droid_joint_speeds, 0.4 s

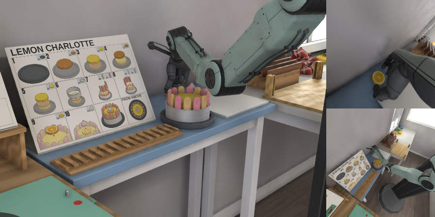R joints 84 44 61 -17 -71 46, 126 -785 28, 17 -12 -98, -58 -81 0, 39, tips 20 16 140, 20 96 141, 8 53 90, -14 48 80. Torso joints 563. Base. Camera 590 749 486, -26 -91 -32, -96 27 2

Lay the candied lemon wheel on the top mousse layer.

[0.00, -0.01, -0.10, -0.03, 0.10, 0.05, 0.66, 0.000, 0.000, 0.000, 0.000, 0.000, 0.000, 0.000, 0.000, 0.000, 0.000, 0.000, 0.000, 0.000, 0.000, 0.000, 0.000]
